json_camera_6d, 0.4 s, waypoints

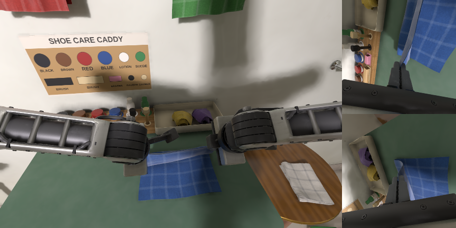R 127 94 489, -8 31 95, 10 95 -31, 2. L -88 111 468, -7 31 95, 10 95 -30, 2. Base. Head -10 37. Camera 1265, 0 -80 -60
{"right": {"position": [0.127, 0.094, 0.489], "rotation": [0.992, -0.070, 0.107, 0.100, 0.947, -0.306], "gripper": 0.002}, "left": {"position": [-0.088, 0.111, 0.468], "rotation": [0.992, -0.075, 0.100, 0.102, 0.947, -0.303], "gripper": 0.002}, "base": [0.000, 0.000, 0.000], "head": [-0.173, 0.645]}

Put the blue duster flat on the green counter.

{"right": {"position": [0.129, 0.141, 0.487], "rotation": [0.992, -0.070, 0.106, 0.100, 0.946, -0.309], "gripper": 0.003}, "left": {"position": [-0.084, 0.158, 0.466], "rotation": [0.992, -0.075, 0.101, 0.102, 0.947, -0.305], "gripper": 0.003}, "base": [0.000, 0.000, 0.000], "head": [-0.173, 0.643]}
